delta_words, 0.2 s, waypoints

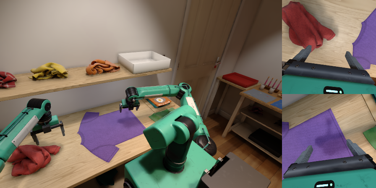R -49 631 838, -10 90 42, 96 -1 26, 110. L -446 619 536, 0 100 0, 83 0 56, 110. Base. Camera 757, 3 51 86, 100 -7 0

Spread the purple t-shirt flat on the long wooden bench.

R right 12 down 3 near 7 tipnear 2 ccw 1 tipright 1 close 15 L right 29 cw 1 close 15 B500500500
